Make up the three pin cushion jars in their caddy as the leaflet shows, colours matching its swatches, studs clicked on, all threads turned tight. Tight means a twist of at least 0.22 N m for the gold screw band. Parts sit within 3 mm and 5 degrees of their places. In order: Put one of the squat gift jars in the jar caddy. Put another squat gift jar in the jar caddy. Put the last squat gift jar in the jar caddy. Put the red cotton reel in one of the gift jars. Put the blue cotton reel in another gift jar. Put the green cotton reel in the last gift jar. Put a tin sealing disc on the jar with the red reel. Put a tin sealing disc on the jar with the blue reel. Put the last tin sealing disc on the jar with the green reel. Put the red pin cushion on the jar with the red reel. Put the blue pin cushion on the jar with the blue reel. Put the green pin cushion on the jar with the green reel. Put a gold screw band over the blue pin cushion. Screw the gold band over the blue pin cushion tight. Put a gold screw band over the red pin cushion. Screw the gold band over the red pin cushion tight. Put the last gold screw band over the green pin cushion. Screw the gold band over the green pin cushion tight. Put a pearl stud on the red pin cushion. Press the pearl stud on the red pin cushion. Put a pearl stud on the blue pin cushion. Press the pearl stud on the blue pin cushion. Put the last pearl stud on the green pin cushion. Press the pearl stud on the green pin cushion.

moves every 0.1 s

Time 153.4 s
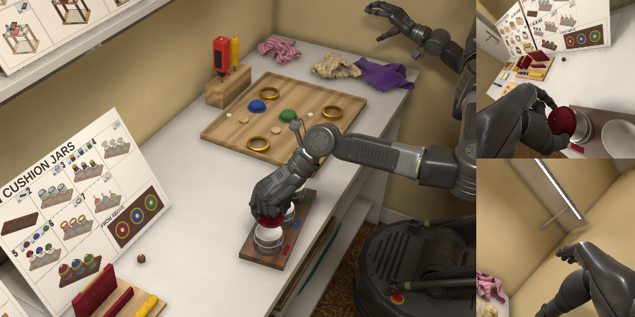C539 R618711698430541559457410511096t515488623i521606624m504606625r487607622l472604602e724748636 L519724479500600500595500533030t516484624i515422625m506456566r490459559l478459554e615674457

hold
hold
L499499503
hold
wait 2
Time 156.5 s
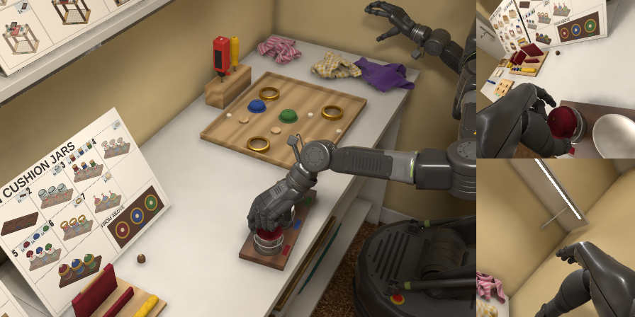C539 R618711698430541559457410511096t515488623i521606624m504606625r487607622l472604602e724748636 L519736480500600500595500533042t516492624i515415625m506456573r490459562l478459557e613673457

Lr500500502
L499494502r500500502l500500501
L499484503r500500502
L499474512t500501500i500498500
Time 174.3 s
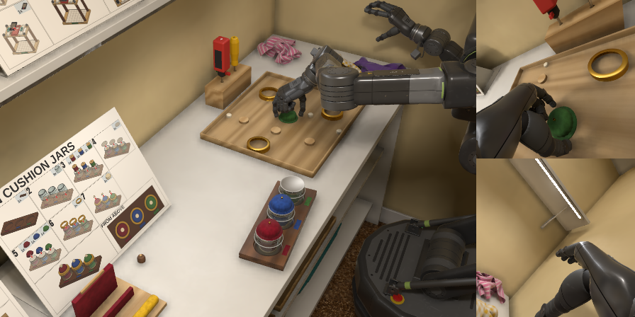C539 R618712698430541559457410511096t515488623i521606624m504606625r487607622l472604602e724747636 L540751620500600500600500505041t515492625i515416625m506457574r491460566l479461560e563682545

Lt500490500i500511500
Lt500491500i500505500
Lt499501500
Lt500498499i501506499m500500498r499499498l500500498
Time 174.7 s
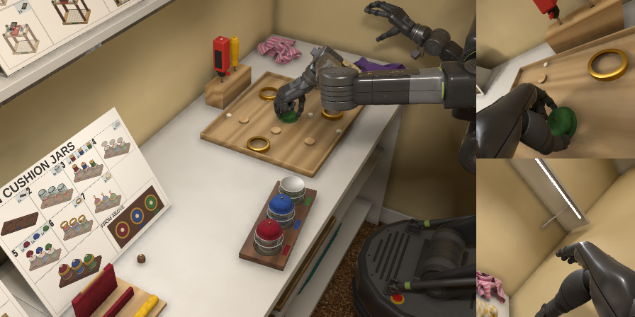C539 R618712698430541559457410511096t515488623i521606624m504606625r487607622l472604602e724747636 L540751620500600500600500505031t515486625i515422625m506457574r491460566l479461560e563682545

Lm500500497r500500497
Lt501494499i501507499m500500497r500500497l501500497
Lt501493500i500505500m500500497r500500497
Lm500500497r500500497l501500498
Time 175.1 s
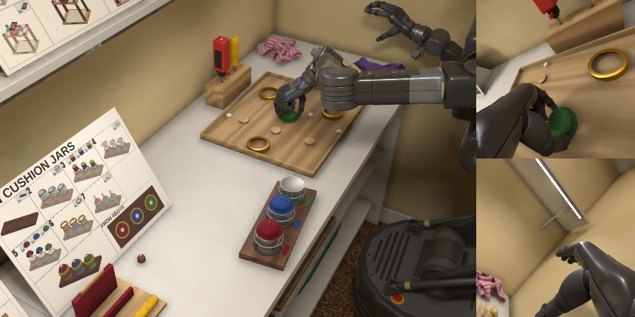C539 R618712698430541559457410511096t515488623i521606624m504606625r487607622l472604602e724747636 L540751620500600500600500505031t515486624i515424625m506456570r490460562l479461556e563682545

Lm500500497r500499498l500499498
L500495500i500506499m500500497r500499498
L500486500
L500473500
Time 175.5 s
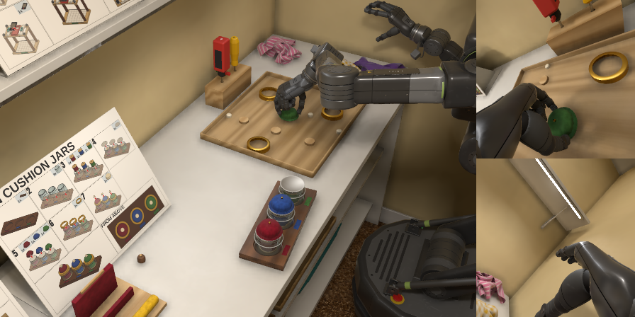C539 R618712698430541559457410511096t515488623i521606624m504606625r487607622l472604602e724747636 L541748620500600500600500505031t516486625i514424625m506456566r490459560l479460554e563681544

L500460499
L500452495
L499448488
L498457474
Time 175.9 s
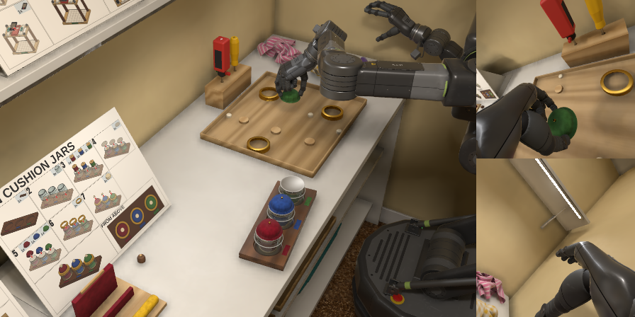C539 R618712698430541559457410511096t515488623i521606624m504606625r487607622l472604602e724747636 L540728617499600500600501505031t516486625i514424625m506457566r490459560l479460554e562671541

L497473458
L497488446500500499500
L497497441
L497500442
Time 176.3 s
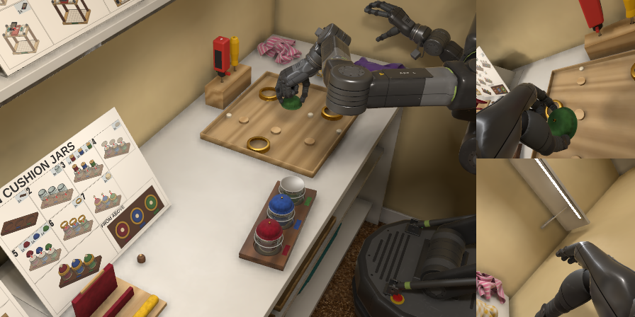C539 R618712698430541559457410511096t515488623i521606624m504606625r487607622l472604602e724747636 L539724595500600501600500505031t516486625i514424625m506457566r490459560l479460554e563667520

L496499442
L496499442
L497500443
L497500443
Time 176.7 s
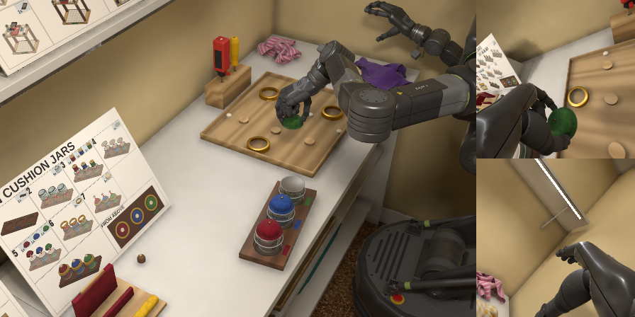C539 R618712698430541559457410511096t515488623i521606624m504606625r487607622l472604602e724747636 L538724574500600500600500505031t516486625i514424625m506457566r490459560l479460554e571668496

L497499443
L497499444
L496499443
L496500443t499494499m500499500r499499499l500500499
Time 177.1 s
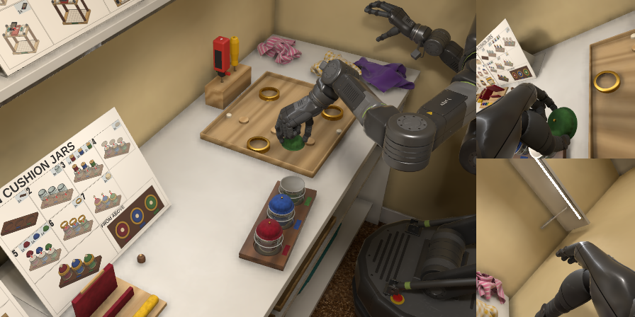C539 R618711698430541559457410511096t515488623i521606624m504606625r487607622l472604602e724747636 L537723546500600500600500505031t516486625i514424625m506456566r490459559l479460554e586670475

L497500444
L497500448
L497500457
L498501469
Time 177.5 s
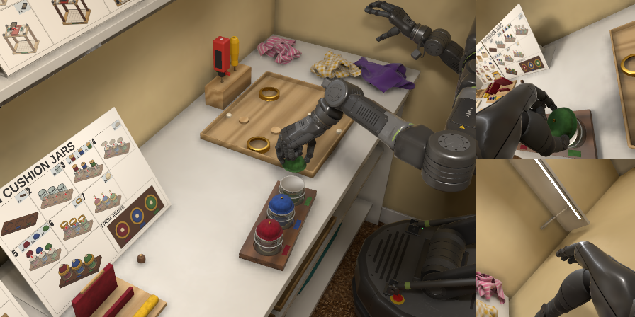C539 R618711698430541559457410511096t515488623i521606624m504606625r487607622l472604602e724747636 L536724527500600500600500505031t515486624i514424625m506456566r490458559l478460554e604672462

L498502481
L498501491
L499500497
hold
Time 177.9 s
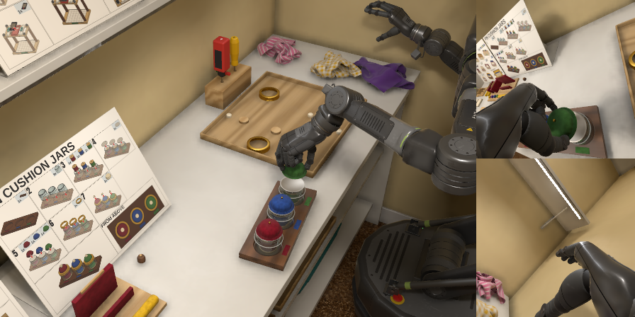C539 R618711698430541559457410511096t515488623i521606624m504606625r487607622l472604602e724747636 L536724522500600500600500505031t514486624i514424625m506456566r490458559l478460554e608672460

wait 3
L499499502
L499499503
hold
hold
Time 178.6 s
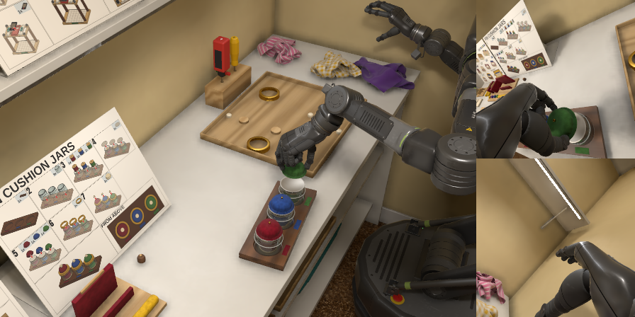C539 R618711698430541559457410511096t515488623i521606624m504606625r487607622l472604602e724747636 L535724522500600500600500505031t514486624i514424625m506456566r490458559l478460554e608672460

hold
L499507502
L499514502
L499519502
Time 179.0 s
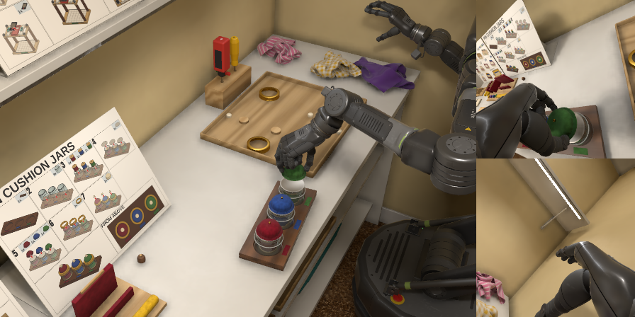C539 R618711698430541559457410511096t515488623i521606624m504606625r487607622l472604602e724747636 L535727522500600500600500505031t514486624i514424625m506456566r490458559l478460554e607672460

L499519502
L499516502
L499512501
L500508501t501494500
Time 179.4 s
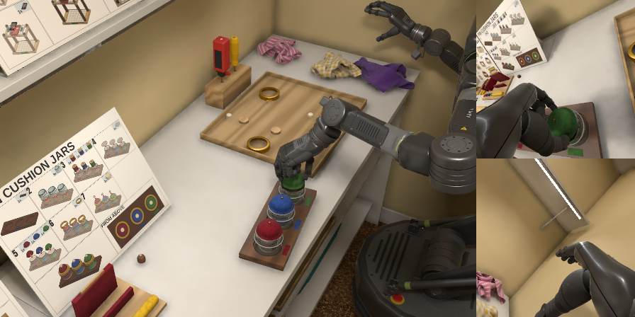C539 R618711698430541559457410511096t515488623i521606624m504606625r487607622l472604602e724747636 L535734522500600500600500505031t514486624i514424625m506456566r490458559l478460554e606673461

L500505501
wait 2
Lt501496500i501504500
Lt500499500i500501500
Lt500501500i500499500
Lt500501500i500499500
Lt500502500i500498500
Lt500503500i500498500
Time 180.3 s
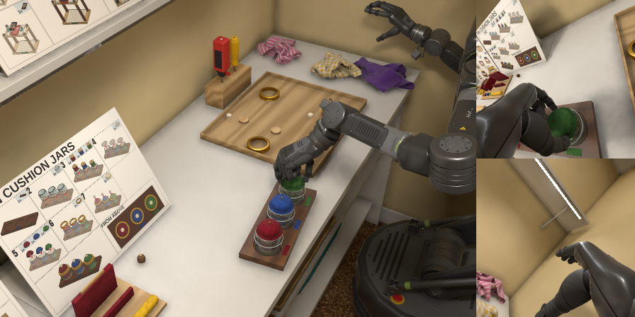C539 R618711698430541559457410511096t515488623i521606624m504606625r487607622l472604602e724747636 L535736522500600500600500505034t515488625i514423625m506456566r490458559l478460554e606673461

Lt500505500i500493500m500500501r500500501l500500501
Li500492500m500501504r500500502l501501502
Lt500502500m500500505l501502503
Lm500500505r500500502l501502503
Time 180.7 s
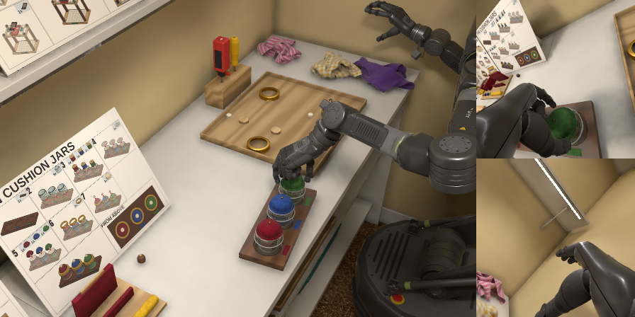C539 R618711698430541559457410511096t515488623i521606624m504606625r487607622l472604602e724747636 L535736522500600500600500505042t515492625i514415625m506456570r490458561l479461556e606673461

L499498502m500500504r500500502
L499489503r500500502l500500502
L498479506500501500500t500503500i500497500r500500502
L494472519500504500500t500508500i500491500r500500502
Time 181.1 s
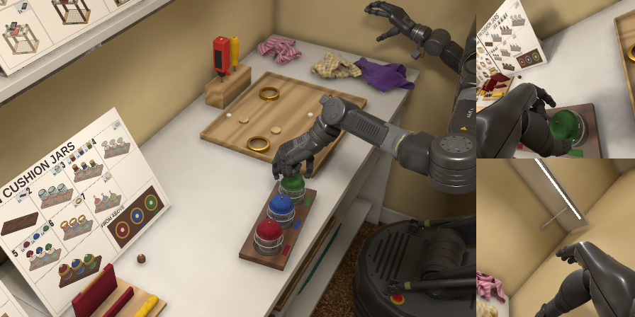C539 R618711698430541559457410511096t515488623i521606624m504606625r487607622l472604602e724747636 L535732523500600500600500505043t515493625i514413625m506456574r490459563l479462558e606672461

L489471535500509500500t500513500i500486500r500500502l500499501
L484480547499514500500t501516498i501485498
Re500501500 L482492553499516500500i501490498r500501501e463493526
L482499556500517500500t500506499r500501501
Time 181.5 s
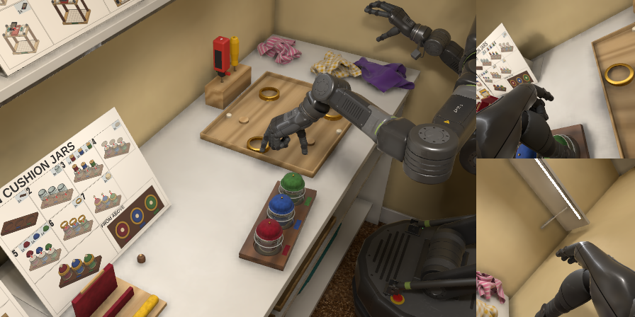C539 R618711698430541559457410511096t515488623i521606624m504606625r487607622l472604602e724747636 L530724537500600500600500490066t515508624i515398624m506456574r490459565l478461559e593671469

L482498556500517500500
L483500556500515500500
L483500555500512500500
L482502555501507500500
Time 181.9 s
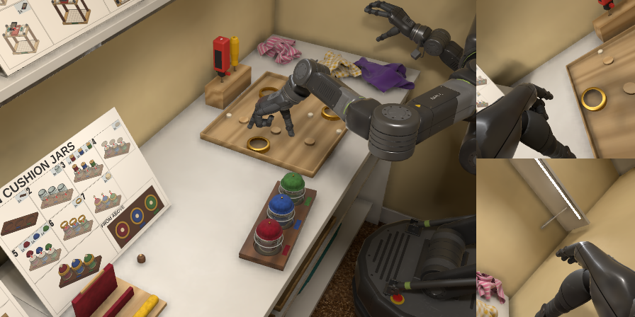C539 R618711698430541559457410511096t515488623i521606624m504606625r487607622l472604602e724748636 L521724563501600499594499466072t515512623i515394624m506456574r490460566l478461559e579669484

L483505552
L487517542e479503537
L491528530500500501500e485507530
L496528515
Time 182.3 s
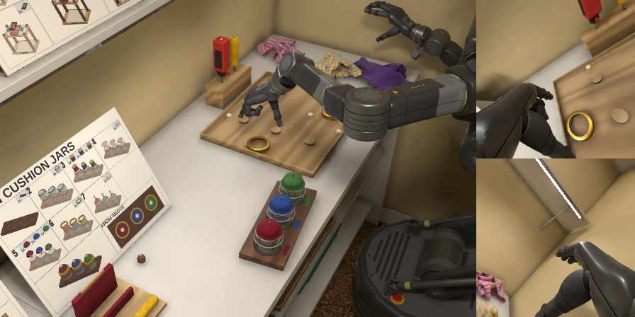C539 R618712698430541559457411511096t515488623i521606624m504606625r487607622l472604602e724748636 L515730581501600500593499464072t515512623i515394624m506456574r490460566l478461559e569670500

L499520505
L500510499
hold
hold
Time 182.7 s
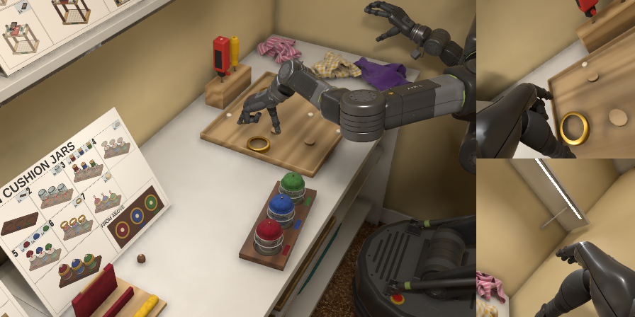C539 R618712698430541559457410511096t515488623i521606624m504606625r487607622l472604602e724747636 L515736582500600500593500464072t515512623i515394624m506456574r490460566l478461559e568672501

hold
L500500501
hold
Lm500500501
Li503500500m499499512
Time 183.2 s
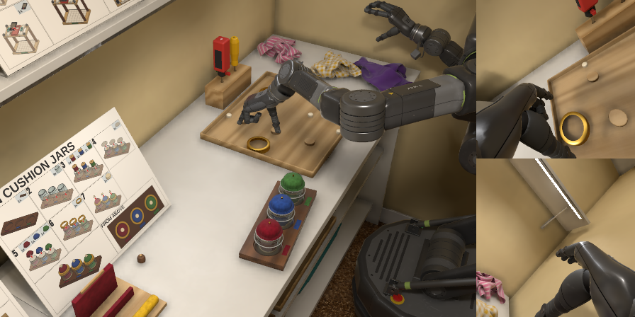C539 R618712698430541559457410511096t515488623i521606624m504606625r487607622l472604602e724747636 L515736582500600500593500464072t515512623i515394624m506456574r490460566l478461559e568672502

Li506500501m498486535
Li507500501m499464546
Li505500500m501443535
Lm502455515
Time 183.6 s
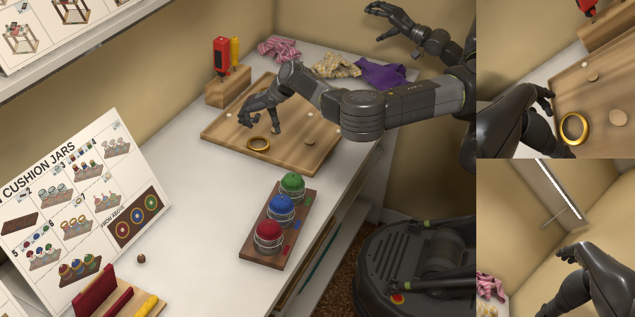C539 R618712698430541559457410511096t515488623i521606624m504606625r487607622l472604602e724747636 L515736582500600500593500464089t515512623i522395625m505421624r490460566l478461559e568672502

Lm502473502
hold
Lm500496499
L501504500t500496501i501502499m500504499
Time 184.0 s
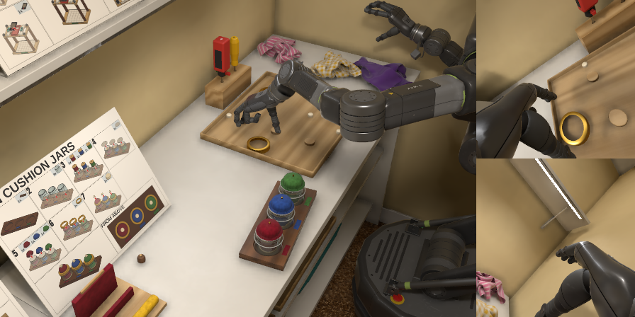C539 R618712698430541559457410511096t515488623i521606624m504606625r487607622l472604602e724747636 L515736582500600500593500464096t515512623i523399626m507394626r490460566l478461559e568672502

L501513500i501502500
L501522500t500494501i500503500m500505500
L500527500i500499500m500501501
L501527500t500493502i500503501m500503501
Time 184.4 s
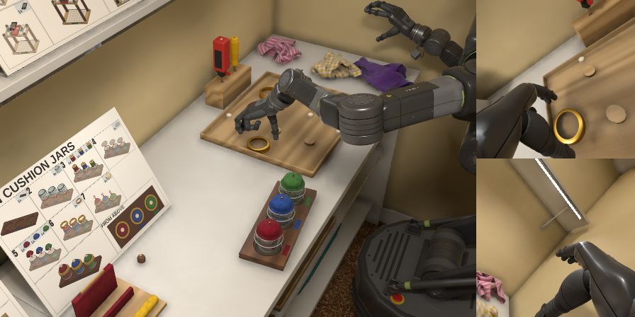C539 R618712698430541559457410511096t515488623i521606624m504606625r487607622l472604602e724747636 L515744582500600500593500464091t515505624i524400626m507399625r490460566l478461559e568676502

L500522500t500498500i500502500m500503500
L500515500t500496501m500502500
L501510500t500489501i500504501m500504500r500500498l501500498
L501505500t500502499i500500499m500501500r500500501l501500500
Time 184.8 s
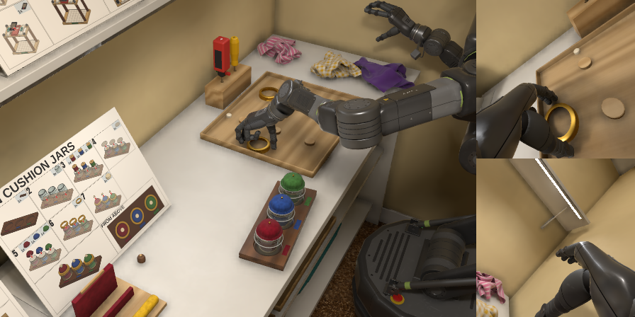C539 R618712698430541559457410511096t515488623i521606624m504606625r487607622l472604602e724747636 L515752582500600500593500464081t515499626i524404626m506403626r490460565l478461559e568679503

Lt500501500i500501500m500502500r500500501
Lt500494500i500504500m500505500r500500498l500500498
Li500506501m500506500
Lt500486500i500507501m500508500r500500497l501500497
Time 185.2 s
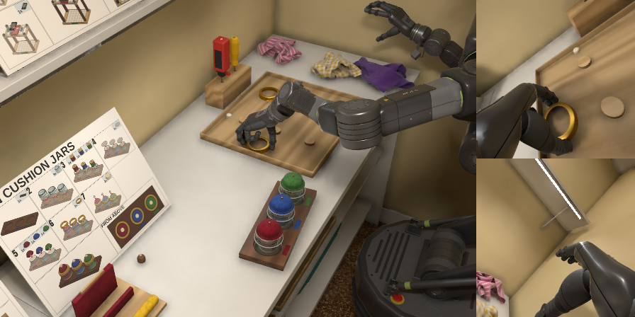C539 R618712698430541559457410511096t515488623i521606624m504606625r487607622l472604602e724747636 L515752582500600500593500464071t515493626i524408626m506408626r490460564l479461557e568679503

Lt501486499i499508500m500508499r500500497l501499498
Lt501487499i499507500m500507499l501499498
Lt501487498i500508499m500509499r500500497l500500498
Lt500485498i500509499m500509499l500500498
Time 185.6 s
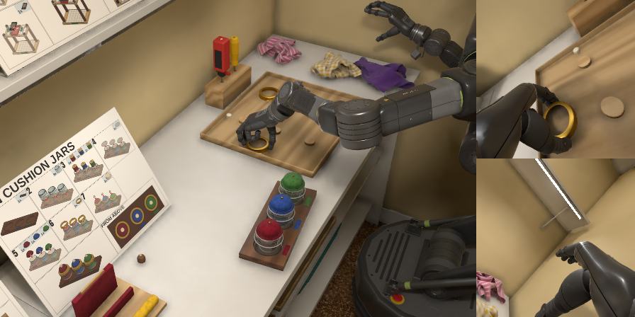C539 R618712698430541559457410511096t515488623i521606624m504606625r487607622l472604602e724747636 L515752582500600500593500464065t516491625i523411626m506411625r490460560l479460554e568679503

Lt500484498i500510499m500510499r500499497l500500498
Lt500481498i499511500m500511499l500499498
Lt501480498m500511499r500499498
hold
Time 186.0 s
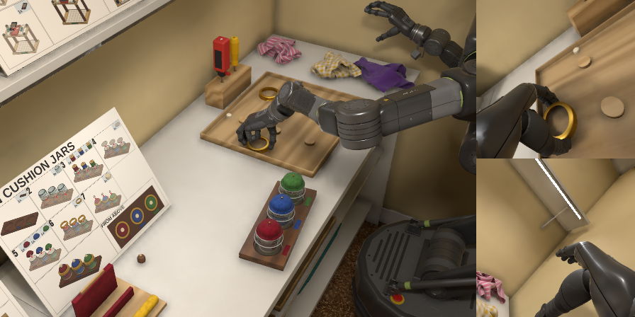C539 R618712698430541559457410511096t515488623i521606624m504606625r487607622l472604602e724747636 L515752582500600500593500464064t515491625i524413626m507412625r490459558l479459552e568679503

Lr500499499l500499499
hold
L501500500
Lr499499499
hold
L500499500
hold
L500495500
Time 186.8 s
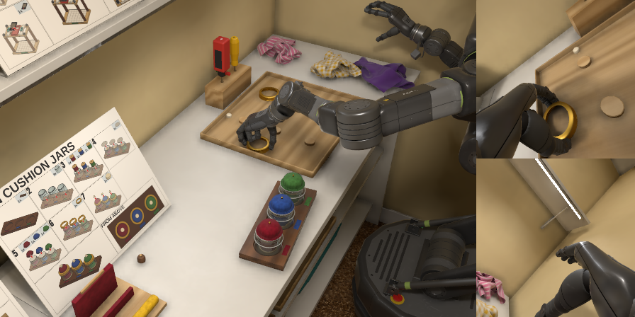C539 R618712698430541559457410511096t515488623i521606624m504606625r487607622l472604602e724747636 L516752582500600500593500464064t515491625i524413626m507412625r490457556l478458551e568679503

L500487500
L500474500500497500500
L500461500500493500500
L501452498500488500500
